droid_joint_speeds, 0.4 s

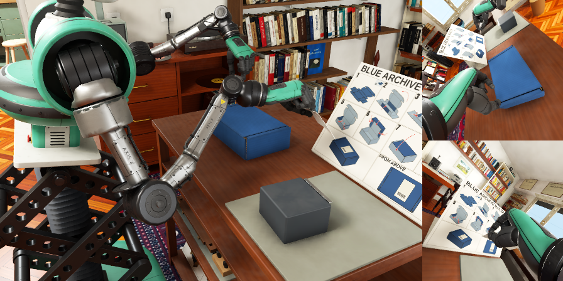R joints 21 21 -14 124 -29 -66 42, 593 -263 918, 62 -27 -74, 69 -26 67, 0, tips 15 46 122, 17 56 124, 6 45 63, -10 43 56, -22 41 51. L joints 68 24 -31 78 75 -95 -46, 588 116 905, -1 0 -100, -17 98 0, 17, tips 15 -24 124, 15 -70 125, 6 -44 74, -10 -40 66, -21 -39 60. Torso joints 181. Base. Camera -4 -962 1298, 37 81 -46, 91 -42 -2

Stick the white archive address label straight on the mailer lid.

[-0.02, 0.31, 0.04, 0.11, 0.86, 0.30, -0.26, 1.00, 0.003, 0.002, 0.000, 0.000, 0.000, 0.000, 0.000, 0.000, 0.000, 0.000, 0.000, 0.000, 0.000, 0.000, 0.000, -0.01, 0.00, 0.00, 0.00, 0.00, 0.00, -0.01, 0.82, 0.000, 0.000, 0.000, 0.000, 0.000, 0.000, 0.000, 0.000, 0.000, 0.000, 0.000, 0.000, 0.000, 0.000, 0.000, 0.002, 0.000, 0.000, 0.000]
